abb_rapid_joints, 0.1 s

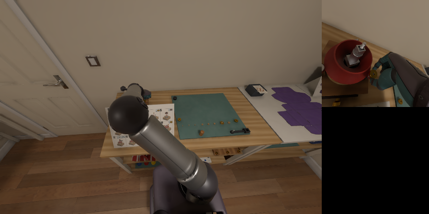R joints -59 46 -43 87 0 32 55, 604 233 157, 1 0 -100, 93 -37 0, 12, tips 12 28 124, 18 64 126, 7 45 69, -10 41 62, -22 41 56. Torso joints 727. Base. Camera 20 150 759, 65 -5 -76, -8 -100 0
MoveAbsJ [-59.3,45.7,-42.8,87.2,-0.4,31.8,55.1], vmax, fine, tool0;
g_MoveTo 12.0;
Set_thumb [11.6,27.6,124.5];
Set_index [18.4,64.1,125.5];
Set_middle [6.7,45.0,69.2];
Set_ring [-10.1,40.9,62.3];
Set_little [-21.9,40.9,56.2];
Set_torso [726.8];
Set_base [0.0,0.0,0.0];

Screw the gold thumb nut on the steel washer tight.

MoveAbsJ [-59.3,45.7,-42.8,87.1,-0.4,31.9,55.1], vmax, fine, tool0;
g_MoveTo 0.0;
Set_thumb [18.1,34.6,122.5];
Set_index [15.7,58.2,123.5];
Set_middle [6.7,44.9,69.3];
Set_ring [-10.1,40.9,62.0];
Set_little [-21.4,41.0,55.8];
Set_base [0.0,-0.1,0.0];
